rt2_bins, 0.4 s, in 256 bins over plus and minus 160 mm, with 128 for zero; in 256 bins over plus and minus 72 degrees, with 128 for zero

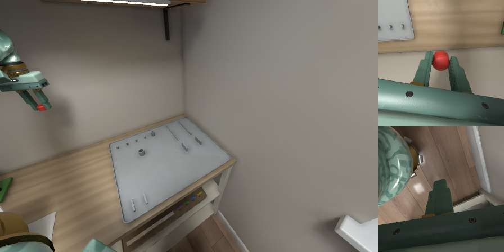R 151 -290 466, 19 -5 -98, 66 -73 17, 0. L 353 720 1180, -1 1 -100, -59 81 1, 27. Base. Head 20 38. Camera 135 29 1425, 74 27 -61, 34 -94 0

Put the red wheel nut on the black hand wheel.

0 128 128 128 128 128 128 255 128 128 128 128 128 128 198 88 169 131 128 128
